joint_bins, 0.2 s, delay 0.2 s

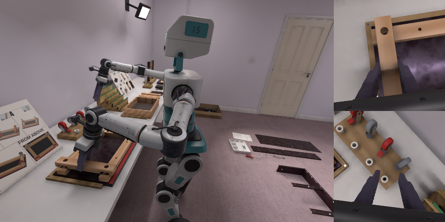R joints 93 30 -78 75 -96 83 15, 625 -137 170, 31 18 -93, 50 -86 0, 45. L joints 50 77 -47 106 -102 76 16, 487 415 62, 34 -6 -94, -18 -98 0, 39. Torso joints 347. Base. Camera 173 984 569, -5 -92 -39, -100 3 6

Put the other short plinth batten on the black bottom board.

128 128 128 128 128 128 128 91 126 128 127 128 127 125 128 59 128 128 128 128
